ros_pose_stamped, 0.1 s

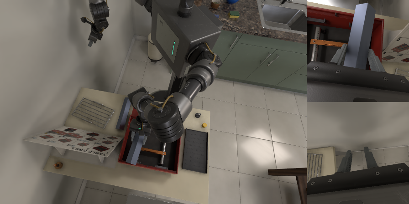R 495 -357 264, 45 -30 -84, -55 -84 0, 33. L 484 366 182, 39 40 -83, 72 -69 0, 56. Base. Camera 525 540 1027, -24 -37 -90, -89 46 5
right_pose: {position: {x: 0.4949, y: -0.3573, z: 0.2639}, orientation: {x: 0.920, y: -0.273, z: 0.271, w: 0.080}}
right_gripper: {position: 0.0330}
left_pose: {position: {x: 0.4835, y: 0.3656, z: 0.1818}, orientation: {x: -0.879, y: -0.376, z: -0.271, w: 0.114}}
left_gripper: {position: 0.0555}
base: {forward: 0.0000, left: 0.0000, turn_left: 0.000}

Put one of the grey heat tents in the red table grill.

right_pose: {position: {x: 0.4940, y: -0.3560, z: 0.2650}, orientation: {x: 0.920, y: -0.273, z: 0.271, w: 0.080}}
left_pose: {position: {x: 0.4794, y: 0.3539, z: 0.1550}, orientation: {x: -0.862, y: -0.414, z: -0.264, w: 0.127}}
left_gripper: {position: 0.0455}
base: {forward: -0.0001, left: 0.0000, turn_left: 0.000}
